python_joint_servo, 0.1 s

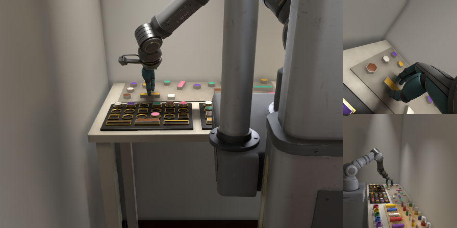R joints -24 57 40 91 87 -51 -71, 431 378 31, 0 0 -100, 100 7 0, 24, tips 13 21 105, 18 57 106, 3 58 105. Torso joints 501. Base. Camera -618 224 430, 91 7 -42, 7 -100 -2
arm.servo_j([-0.412, 0.987, 0.691, 1.592, 1.514, -0.896, -1.232])
arm.gripper.move(0.024)
arm.move_thumb(0.013, 0.021, 0.105)
arm.move_index(0.018, 0.057, 0.106)
arm.move_middle(0.003, 0.058, 0.105)
torso.move(0.501)
base.move(0.000, 0.000, 0.000)

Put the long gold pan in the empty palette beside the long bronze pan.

arm.servo_j([-0.425, 1.013, 0.676, 1.581, 1.492, -0.888, -1.209])
arm.gripper.move(0.014)
arm.move_thumb(0.012, 0.026, 0.105)
arm.move_index(0.018, 0.051, 0.106)
arm.move_middle(0.003, 0.053, 0.105)
